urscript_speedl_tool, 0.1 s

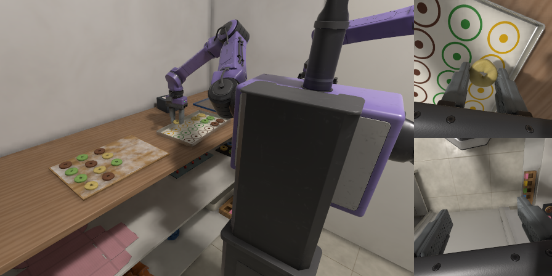R 384 268 831, 0 100 0, -82 0 57, 94. L -139 471 1092, 0 100 0, -91 0 42, 38. Base. Camera 534, 1 46 89, 100 -2 0

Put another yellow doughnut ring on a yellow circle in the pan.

speedl(in_tool([0.000, 0.000, 0.000, 0.00, 0.00, 0.00]), a=5) # right
rq_move(0) # right
speedl(in_tool([-0.221, 0.012, 0.017, 0.01, -0.02, 0.27]), a=5) # left
rq_move(154) # left
set_base([0.000, 0.000, 0.00])
